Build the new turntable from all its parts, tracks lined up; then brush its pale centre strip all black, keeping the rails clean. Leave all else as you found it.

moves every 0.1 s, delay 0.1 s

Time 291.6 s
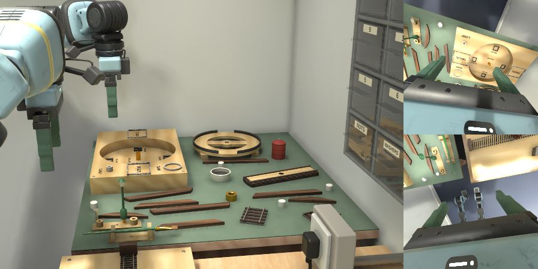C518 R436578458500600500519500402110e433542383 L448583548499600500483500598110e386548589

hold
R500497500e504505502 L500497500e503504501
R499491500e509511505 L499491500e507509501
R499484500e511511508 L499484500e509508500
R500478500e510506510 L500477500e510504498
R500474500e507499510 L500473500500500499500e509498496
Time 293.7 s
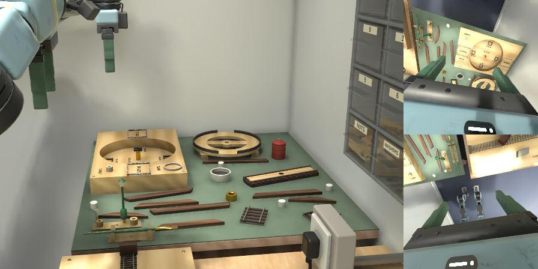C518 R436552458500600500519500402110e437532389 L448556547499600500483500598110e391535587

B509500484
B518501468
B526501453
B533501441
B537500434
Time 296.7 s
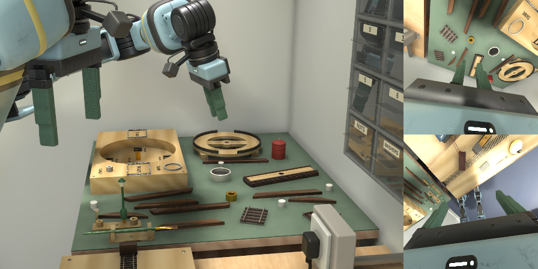C518 R459552415500600500477500403110e431532352 L511581523526596512459500591024e454543578

L504525528504482494500e490506510
L504525528504482494500
L504524528505483494500
L503525529505483494500
L502524529505483495500
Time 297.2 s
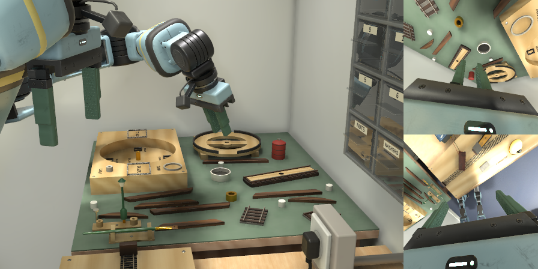C518 R459552415500600500477500403110e431532352 L513595539530591529431500573024e449548584

L502524529506482495500
L502525529506482495500
L502525529506483496500
L502524529507483497500
L501524528507482497500
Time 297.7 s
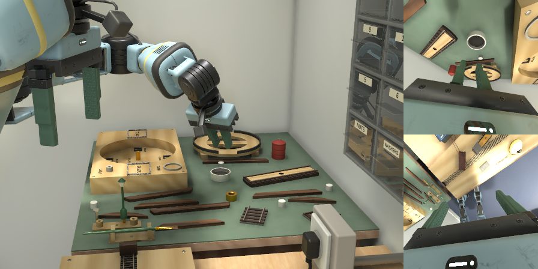C518 R459552415500600500477500403110e431532352 L514608555525584548411500546024e448554585

L501524528507482497500e506505495
L501523527507484498500
L501519525506486498500
L500515519504490499500
L500509512503494499500
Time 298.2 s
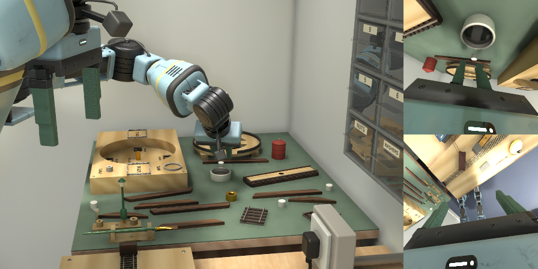C518 R459552415500600500477500403110e431532352 L514620569511576564402500517024e451557583

L500504506
L500502503501499500500
L500501502500499500500
L500501501500499500500
hold
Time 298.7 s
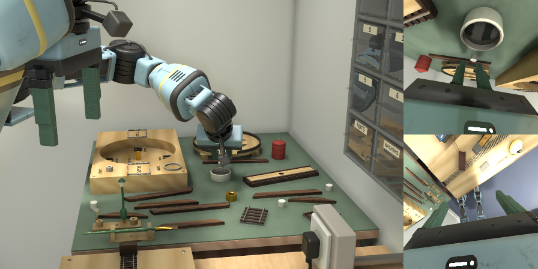C518 R459552415500600500477500403110e431532352 L514622572509575566401500513024e451559582

hold
hold
L498506500
L496512501501500501500
L497513501
L499511500
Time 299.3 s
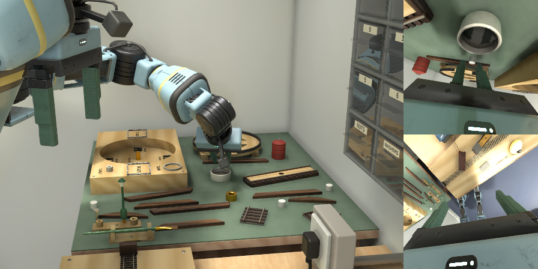C518 R459552415500600500477500403110e431532352 L513625572508575566401499513024e451559582

hold
L500502500
hold
L500500500500500500488
hold
hold
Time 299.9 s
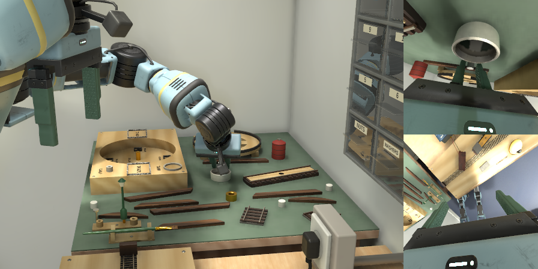C518 R459552415500600500477500403110e431532352 L513628573508574566401499513024e452561582

hold
L500498500
L500495500500500500496
L500492500
L500492500
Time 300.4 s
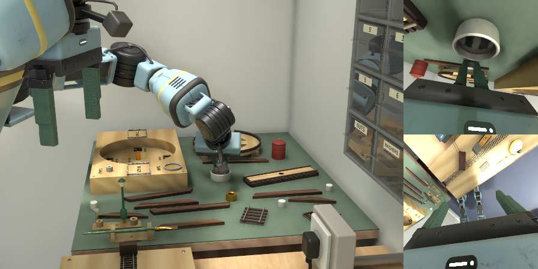C518 R459552415500600500477500403110e431532352 L513626573508574566401499513015e451560582

L500494500
hold
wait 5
L499500500
hold
hold
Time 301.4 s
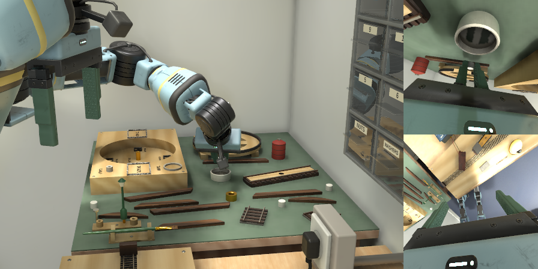C518 R459552415500600500477500403110e431532352 L513624572508574566401499513015e451560582

hold
L498495500496499500500
L495490498492499501500
L490486497487498501500
L486484496484497502500
